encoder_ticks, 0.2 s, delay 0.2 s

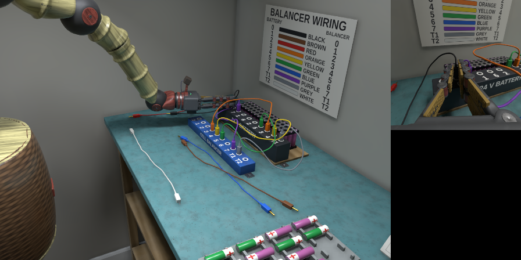R joints -21 42 62 45 -134 64 -24, 862 131 101, 94 -32 -5, -32 -95 3, 11. Torso joints 300. Base. Camera 239 -877 576, 38 81 -45, 90 -43 0
1808,2521,2752,2558,521,2771,1777,11,300,0,0,2048

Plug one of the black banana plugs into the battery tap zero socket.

1808,2514,2752,2565,523,2765,1776,0,300,0,0,2048
